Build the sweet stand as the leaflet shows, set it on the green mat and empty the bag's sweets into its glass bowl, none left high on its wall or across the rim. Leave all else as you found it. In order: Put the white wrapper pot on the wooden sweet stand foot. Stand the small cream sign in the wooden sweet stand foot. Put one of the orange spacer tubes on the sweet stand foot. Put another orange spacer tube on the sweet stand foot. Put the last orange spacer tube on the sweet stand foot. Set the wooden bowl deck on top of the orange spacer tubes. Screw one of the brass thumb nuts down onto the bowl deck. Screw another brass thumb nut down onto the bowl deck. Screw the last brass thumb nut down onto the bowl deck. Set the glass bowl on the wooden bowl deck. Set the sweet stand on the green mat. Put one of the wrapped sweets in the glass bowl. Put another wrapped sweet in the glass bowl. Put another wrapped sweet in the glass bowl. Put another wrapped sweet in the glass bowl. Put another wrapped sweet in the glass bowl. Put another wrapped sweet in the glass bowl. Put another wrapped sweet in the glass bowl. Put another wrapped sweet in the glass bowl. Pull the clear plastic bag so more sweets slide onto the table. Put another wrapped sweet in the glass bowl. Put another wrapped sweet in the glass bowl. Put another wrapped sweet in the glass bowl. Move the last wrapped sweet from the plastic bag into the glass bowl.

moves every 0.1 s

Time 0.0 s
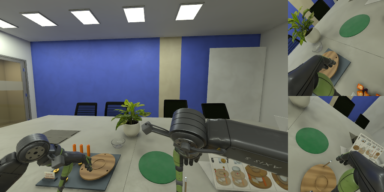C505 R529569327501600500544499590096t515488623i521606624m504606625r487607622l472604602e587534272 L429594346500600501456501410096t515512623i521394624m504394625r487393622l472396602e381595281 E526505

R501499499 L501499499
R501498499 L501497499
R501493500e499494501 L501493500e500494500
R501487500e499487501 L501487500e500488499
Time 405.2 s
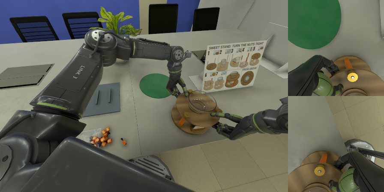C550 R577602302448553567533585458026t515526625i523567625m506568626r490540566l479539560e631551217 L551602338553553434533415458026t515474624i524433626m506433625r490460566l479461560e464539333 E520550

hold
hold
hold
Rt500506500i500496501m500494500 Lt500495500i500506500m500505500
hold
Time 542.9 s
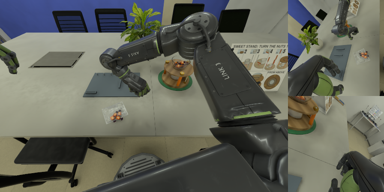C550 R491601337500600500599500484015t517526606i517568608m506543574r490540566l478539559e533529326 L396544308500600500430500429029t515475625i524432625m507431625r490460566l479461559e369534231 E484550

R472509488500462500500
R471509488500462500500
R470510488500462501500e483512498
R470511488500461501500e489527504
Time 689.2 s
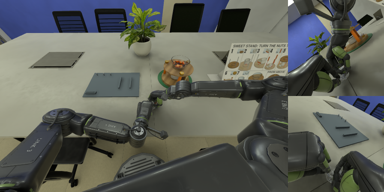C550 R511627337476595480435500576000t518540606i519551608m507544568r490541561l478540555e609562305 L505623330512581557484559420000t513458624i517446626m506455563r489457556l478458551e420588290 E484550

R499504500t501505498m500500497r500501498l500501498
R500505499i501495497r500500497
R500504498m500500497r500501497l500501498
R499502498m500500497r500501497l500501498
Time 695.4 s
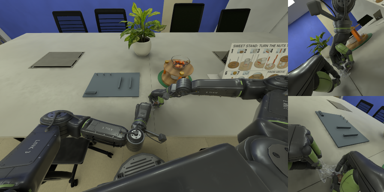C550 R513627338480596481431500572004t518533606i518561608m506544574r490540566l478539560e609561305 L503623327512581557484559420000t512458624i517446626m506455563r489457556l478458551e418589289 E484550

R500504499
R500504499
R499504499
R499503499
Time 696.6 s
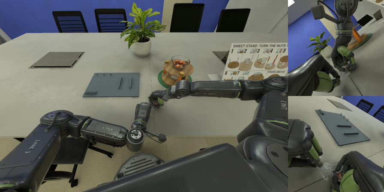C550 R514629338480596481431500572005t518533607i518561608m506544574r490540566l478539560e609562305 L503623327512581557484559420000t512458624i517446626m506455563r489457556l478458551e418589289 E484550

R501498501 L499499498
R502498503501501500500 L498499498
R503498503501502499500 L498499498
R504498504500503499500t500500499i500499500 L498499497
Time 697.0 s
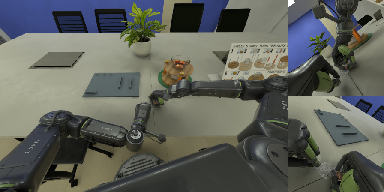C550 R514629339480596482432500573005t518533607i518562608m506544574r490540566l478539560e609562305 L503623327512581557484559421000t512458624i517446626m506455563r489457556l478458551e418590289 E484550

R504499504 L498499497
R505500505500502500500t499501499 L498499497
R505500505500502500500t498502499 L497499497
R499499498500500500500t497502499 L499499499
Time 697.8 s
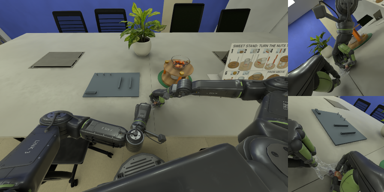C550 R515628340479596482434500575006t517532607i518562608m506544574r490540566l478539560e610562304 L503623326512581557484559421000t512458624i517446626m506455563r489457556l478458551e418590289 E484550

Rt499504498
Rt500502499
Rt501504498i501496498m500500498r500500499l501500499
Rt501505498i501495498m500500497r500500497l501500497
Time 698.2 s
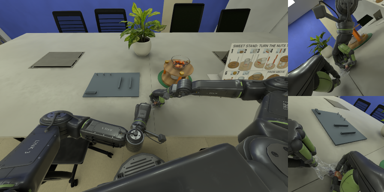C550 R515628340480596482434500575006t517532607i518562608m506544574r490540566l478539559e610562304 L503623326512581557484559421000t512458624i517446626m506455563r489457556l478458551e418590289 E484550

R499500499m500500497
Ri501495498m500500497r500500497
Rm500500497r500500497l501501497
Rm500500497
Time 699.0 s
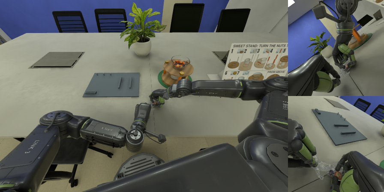C550 R515629340480596482434500575006t518532606i518562608m507544566r490541559l479540553e610562304 L503623326512581557484559421000t512458624i517446626m506455563r489457556l478458551e418590289 E484550

R498499497t500501499i500499498m500500502r500500501l500500501
R497496496t500496500i499504500m500500506r500498503l501498503
R497490497t500493501i499507500r500499506l500499505
R499482499t500492502i499508501m500500506
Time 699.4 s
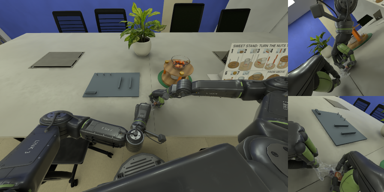C550 R515627339479596482434500575011t517529606i518565608m507544570r490539561l479538556e610562304 L503623326512581557484559420000t512458624i517446626m506455563r489457556l478458551e418590289 E484550

R503474501t499495500i499505500l500500503
R510472504501501499500r500500502 L499496499499500500500
R523477508501505498500t500500499r500500502l500500502 L500485501495501501500
R535484510501508498500 L501475503492502502500
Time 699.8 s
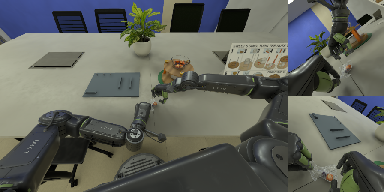C550 R520617342480597483437500577018t517524607i517570608m507544574r490539565l479538559e614558300 L503620327512583555484556419000t512458624i517446626m506455563r489457556l478458551e417588289 E484550

R541490510501510498500r500501501 L502470504490503503500e499474511
R539493509502511497500 L502468505489503503500e500471512
R534494508502509497500 L504468507490503503500e503473511
R527495506501507498500 L506471509492503503500e506476510
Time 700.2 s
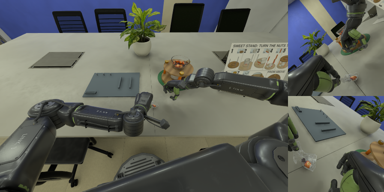C550 R536614346481598488449500586018t517524607i517570608m507544574r490540566l478539560e620556288 L504608329510591541478542412000t512458624i517446626m506455563r489457556l478458551e417577294 E484550

R521496505501505499500 L507472513492502502500e508477509
R515498504501503499500 L508472514492502502500e510477509
R507498502 L509473515492503502500
L509476514492502502500
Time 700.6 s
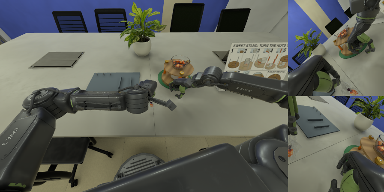C550 R543613348482598490453500588018t517524607i517570608m507544574r490540566l478539560e622556284 L507596335508595529474530408000t512458624i517446626m506455563r489457556l478458551e421567298 E484550

L508480511494501501500
L505485508497501501500
L502492504499501500500
hold
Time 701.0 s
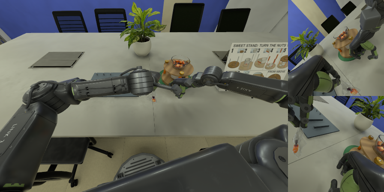C550 R543613348482598490453500588018t517524607i517570608m507544574r490540566l478539560e622556284 L510590338507597523472524407000t512458624i517446626m506455563r489457556l478458551e424562299 E484550

hold
hold
hold
hold
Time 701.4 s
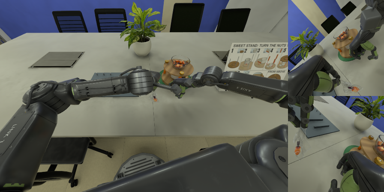C550 R543613348482598490453500588018t517524607i517570608m507544574r490540566l478539560e623556284 L510590338507597523472524407000t512458624i517446626m506455563r489457556l478458551e424563299 E484550

hold
hold
hold
hold
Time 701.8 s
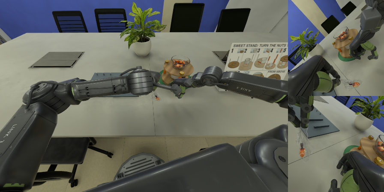C550 R543613348482598490453500588018t517524607i517570608m507544574r490540566l478539560e622556284 L510590338507597523472524407000t512458624i517446626m506455563r489457556l478458551e424563299 E484550

hold
hold
hold
hold
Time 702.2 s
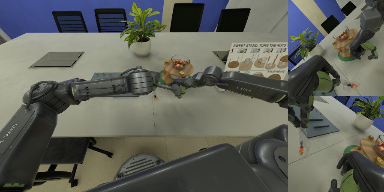C550 R543613348482598490453500588018t517524607i517570608m507544574r490540566l478539560e622556284 L510590338507597523472524407000t512458624i517446626m506455563r489457556l478458551e424563299 E484550

hold
hold
hold
hold
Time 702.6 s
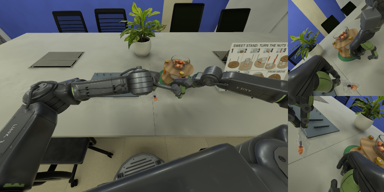C550 R543613348482598490453500588018t517524607i517570608m507544574r490540566l478539560e622556284 L510590338507597523472524407000t512458624i517446626m506455563r489457556l478458551e424563299 E484550

hold
hold
hold
hold
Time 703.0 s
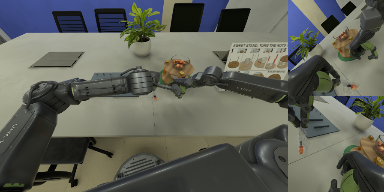C550 R543613348482598490453500588018t517524607i517570608m507544574r490540566l478539560e622556284 L510590338507597523472524407000t512458624i517446626m506455563r489457556l478458551e424563299 E484550

Rt500503500i500496500 L498510497504499499500
Rt500509500i501493500 L497522495507498498500
Rt500503499i501497499m500500499r500500499l501501499 L496529494510497498500
R498499498t500502500i500496500m500500501r499500500l501500500 L496531493512497497500e497523494
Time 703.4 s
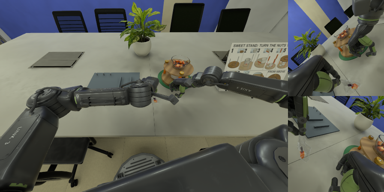C550 R543613348482598490453500588011t517529607i517565608m507544574r490540566l478539560e622556284 L509596338508595530474531409000t512458624i517446626m506455563r489457556l478458551e422569298 E484550

R489502495500498500500t500506500i500495500 L496532491512497497500e497524493
R478505492499496501500i500496500 L495532491511497497500e497525492
R471507491498495502500t500502500i500495500 L493532490510497497500
R468507490498494503500t500501500i500497500 L492530488510498497500
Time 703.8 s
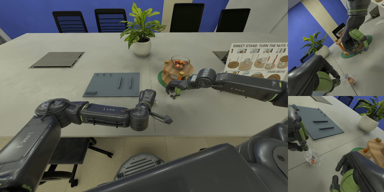C550 R536615346481597488449501586003t517535607i518561608m507544575r490540566l479539560e620556289 L507612335511587548480549415000t513458624i517446626m506455563r489457556l478458551e420580294 E484550

R467507489499493503500r501500500 L491527484508498498500
R468507489499492503500t500502500i500499500 L490523482506498498500
R470507490499493502500t501500499i501497499m500500499r500500499l500500499 L490514483504499499500e495511492
R471507491499494502500t500501500i500499500m499500500r499500500l500501500 L491507484e495504496
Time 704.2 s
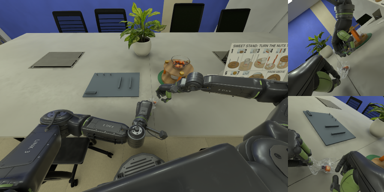C550 R522619341479596484440500580001t517535607i518558608m507544574r490540566l479539560e615559298 L504622328512582556483557420000t512458624i517446626m506455563r489457556l478458551e418589289 E484550

R476505492499496502500t500501499i500498499m500500499r500500499e488502516 L494502491
R483504493499497501500t500501500i500501500m500500501r500500501
R491500496
Ri500501501l500499500
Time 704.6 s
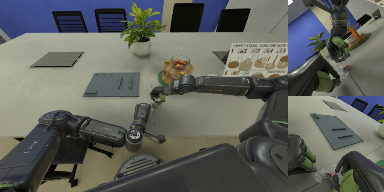C550 R515621339478596481436500577000t518536606i519558607m506544575r490540566l479540560e611559303 L502623326512582556483557420000t512458624i517446626m506455563r489457556l478458551e417589289 E484550

hold
Rm500500499
R499499499
R499500499500499500500
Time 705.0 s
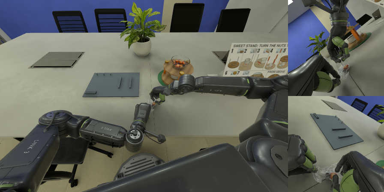C550 R515621339478596481436500577000t518536606i519558608m506544574r490540567l478539560e611559303 L502623326512582556483557420000t512458624i517446626m506455563r489457556l478458551e417589289 E484550

R496502497500496500500
R493504495501494500500
R492507494501493499500
R493509494501494499500
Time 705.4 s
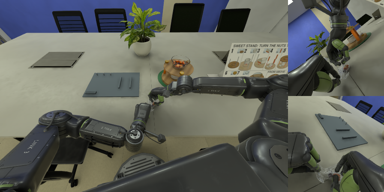C550 R512623337480596480431500572000t518536606i519558608m506544574r490540567l478539560e609560305 L502623326512582556483557420000t512458624i517446626m506455563r489457556l478458551e417589289 E484550

R495506496
R498502498
hold
hold
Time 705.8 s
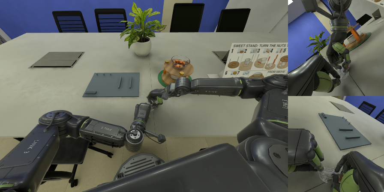C550 R511625337481596480429500570000t518536606i519558608m506544574r490540567l478539560e608561306 L502623326512582556483557420000t512458624i517446626m506455563r489457556l478458551e417589289 E484550

hold
R499501499
R499503499
R500505499
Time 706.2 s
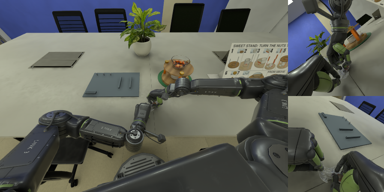C550 R511626337481596480429500570000t518536606i519558608m506544574r490540567l478539560e608561306 L502623326512582556483557420000t513458624i517446626m506455563r489457556l478458551e417589289 E484550

R500504499
R499504499
R499504499
R500503499
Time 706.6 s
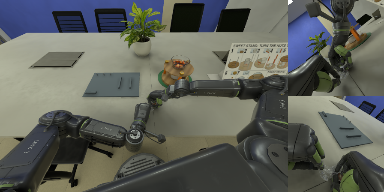C550 R511628337481596480429500570000t518536606i519558608m506544574r490540567l478539560e608562306 L502623326512582556483557420000t513458624i517446626m506455563r489457556l478458551e417589289 E484550

R500502499
R500503499
R500503499
R500499499i499501500
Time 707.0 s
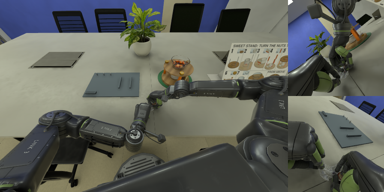C550 R511629337480596481429500570000t518536606i519558608m506544574r490540567l478539560e608563306 L502623326512582556483557420000t513458624i517446626m506455563r489457556l478458551e417589289 E484550

Rt500500501
hold
hold
hold
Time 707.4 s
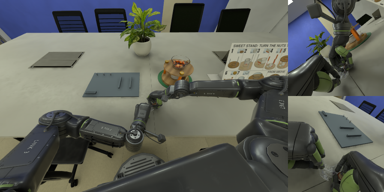C550 R511628337481596480429500570000t518536606i518559607m506544574r490540567l478539560e608562306 L502623326512582556483557420000t512458624i517446626m506455563r489457556l478458551e417589289 E484550

hold
hold
hold
Rt499499500
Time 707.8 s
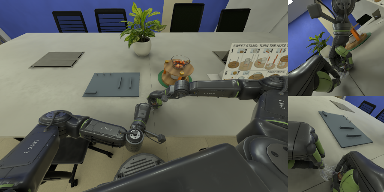C550 R511628337481596480429500570000t518536607i518559607m506544574r490540567l478539560e608562306 L502623326512582556483557420000t512458624i517446626m506455563r489457556l478458551e417589289 E484550

Ri499500501
hold
hold
hold
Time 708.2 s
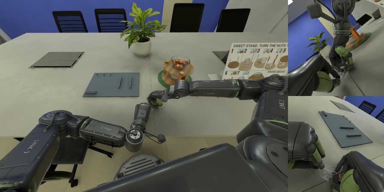C550 R511628337481596480429500570001t517535607i518559608m506544574r490540567l478539560e608562306 L502623326512582556483557420000t513458624i517446626m506455563r489457556l478458551e417589289 E484550

Rt501501500
hold
R500499499i500499500
R501499501 L498499498
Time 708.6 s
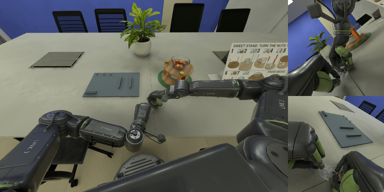C550 R512628337481596480429500570001t518536606i518559608m506544574r490540567l478539560e608562306 L502623326512582556483557420000t512458624i517446626m506455563r489457556l478458551e417589289 E484550

R502500503500501500500 L498499497
R502500503 L497499496
R503500503500502500500i500500499 L497499496
R503501504 L497499496
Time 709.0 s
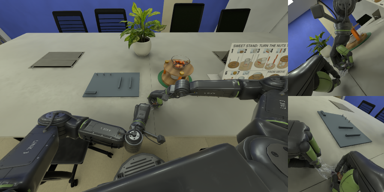C550 R512628338480596480430500571000t519535607i518558608m506544574r490540567l478539560e608562306 L502623325512582556483557420000t513458624i517446626m506455563r489457556l478458551e417589289 E484550

R504501505t498500499 L497499496
R505501505500502499500 L497499495
R505501506t496501499 L496499495
R505501506501502499500t495502500 L496499494
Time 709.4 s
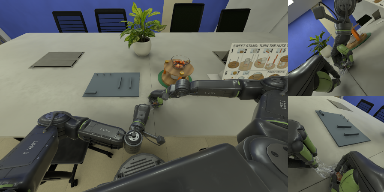C550 R513629339480596480431500572003t521534606i518559608m506544574r490540567l478539560e608562306 L501623325512582557483558420000t513458624i517446626m506455563r489457556l478458551e416590288 E484550

R506501507501502499500 L495499493
R507501507t495503499i500498499r500500499 L495498493
R507502508500502499500t496506497i500496498m500500498r500500497l500501498 L495499494
R507502508500502500500i501494497m500500497l501500497 L495499494
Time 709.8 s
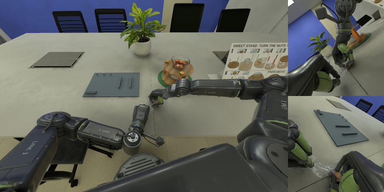C550 R514628340480596481432500573005t522532608i518560608m506544574r490540566l478539559e609562305 L501623324512582557483558420000t513457624i517446626m506455563r489457556l478458551e416590288 E484550

R507502509501502500500m500500497r500500497l501501497 L494499493
R508502509501503499500t495507497m500500497r500500497l501501497 L494499492
R509502509m500500497r500500497 L494499492
R509502509500502499500m500500497r500500497l500500498 L494498492
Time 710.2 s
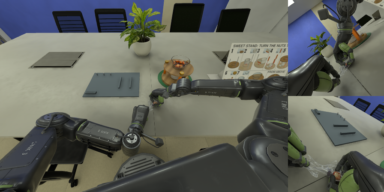C550 R515628342479596481434500575005t525531608i518559608m507544569r490540562l479540555e609562305 L500623323512581557483558420000t512457624i517445627m506455563r489457556l478458551e415590287 E484550

R499499499500500500500t493508496m500500497r500500497l500500498 L500499499500500500500i506536481
R499500497501501499500m500500497l500500498
Rm500500497r500501497l500501498 L499498499
R501500501500500500500m500500497l500501498
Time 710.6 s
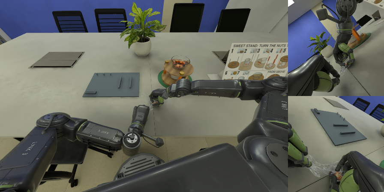C550 R514628341479596482434500576004t521532607i518560608m507544566r490540559l479540553e609562305 L500623323513581557483558420000t512455623i517443627m506455563r489457556l478458551e415591287 E484550

R501500501
Rm500501498r500501499l500501499
R501500501500501500500t497507497
R502501502500502499500t498510495i502492496r500502499 L498498498499499501500
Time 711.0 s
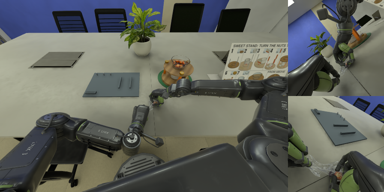C550 R514629341479596481434500575005t521533607i518560608m507545563r490541557l478542551e609562305 L500623323513581557483558420000t512455623i517443627m506455563r489457556l478458551e415590287 E484550

R503501503501502499500t498512494i502490495
R504501504 L499499498500500500500
R505501505500501500500 L499499497
R506501506500502500500t497511495i501491495
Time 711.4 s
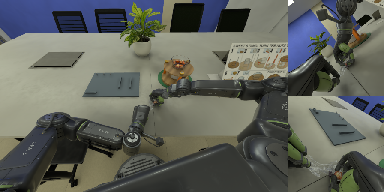C550 R515629342479596482436500576004t522533607i519559608m507545563r490543556l478542551e609563305 L501623324512582556483558420000t512455623i517443627m506455563r489457556l478458551e415591287 E484550

R506501507
R507501507501502499500
R507501508t496510495
R507501508500502499500i502492496
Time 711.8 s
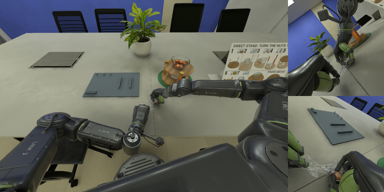C550 R516629343478596483437500578004t523533607i518559608m507545563r490543556l478542551e610562304 L501623324512582557483558420000t512454623i517443627m506455563r489457556l478458551e415591288 E484550

R508501508500502499500
R508501508
R508501509501502499500
R508501510501503499500t494510495i500493496 Lt507474486
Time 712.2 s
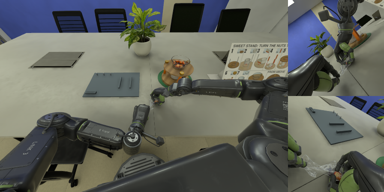C550 R517629344478596483438500578004t524533607i519559608m507545563r490543556l478542551e610562304 L501623324512581557483558420000t512454623i517442627m506455563r489457556l478458551e415591288 E484550

R509501510t494509496
R510501510500502499500i500494497
R510502510500502499500 Li506539480
R509502510500503499500
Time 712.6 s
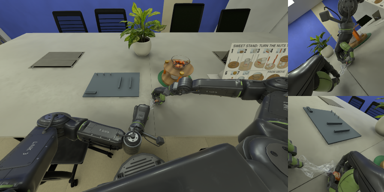C550 R518628346478596483439500580005t527532608i518558608m507545563r490543556l478542551e610562304 L501623324513581557483558420000t512454623i517442627m506455563r489457556l478458551e416591288 E484550

R510502510t492509495i501495497
R510502510501502499500
R510502511501502499500
R510502511
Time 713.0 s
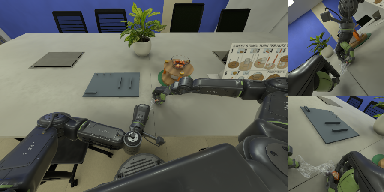C550 R519629348478596483441500581006t529530608i518558608m507545563r490543556l478542551e610562304 L501623324513581557483558420000t512454623i517442627m506455563r489457556l478458551e416591288 E484550

R509501509500502499500t490511495
R508501508500502500500i501494497
R507501507501502500500t492512495i501493497
R506501507501502499500i501493496
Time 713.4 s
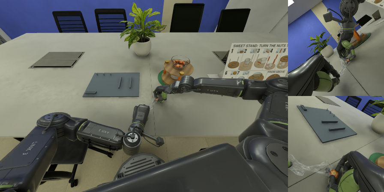C550 R521629350477596484442500582006t525531608i518559608m507545563r490543556l478542551e611562303 L501623324512582557483558420000t512454623i517442627m506455563r489457556l478458551e415591288 E484550

R505501506500502500500
R503501503
R503501503500501500500t498512494i502491495
Rt498513493i502490495
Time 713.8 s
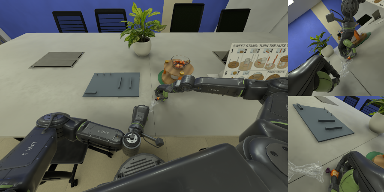C550 R523629352477596485444500583005t520532608i518560608m507545563r490543556l478542551e611562303 L500623323512582556483558420000t512454623i517443627m506455563r489457556l478458551e415591287 E484550

hold
R500500499
hold
hold
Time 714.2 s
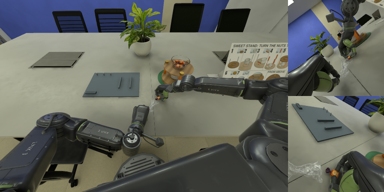C550 R523629353477596485445500583005t520532607i518560608m507545563r490543556l478542551e611562303 L500623323512582556483557420000t512454623i517443627m506455563r489457556l478458551e415591287 E484550

hold
R499498499t498511495i501491496
R499494499t498509496i501493497
R499490499t498507496i501494497
R499491499t498504498i501496498
